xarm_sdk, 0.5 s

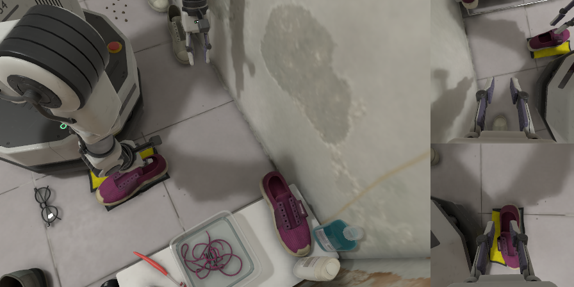R 393 -136 181, 7 43 -90, 72 -65 -25, 30. L 462 156 322, 21 -36 -91, -86 -52 1, 32. Camera 648 -360 947, -8 40 -91, 95 32 5
right.set_servo_cartesian([392.6, -136.0, 180.6, -164.5, -20.5, 42.1])
right.set_gripper_position(266)
left.set_servo_cartesian([462.5, 155.7, 321.9, 179.6, -24.6, -58.7])
left.set_gripper_position(283)

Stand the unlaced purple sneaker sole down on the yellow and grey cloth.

right.set_servo_cartesian([451.9, -134.2, 257.1, -164.5, -20.5, 42.1])
left.set_servo_cartesian([462.5, 155.8, 322.0, 179.7, -24.6, -58.7])
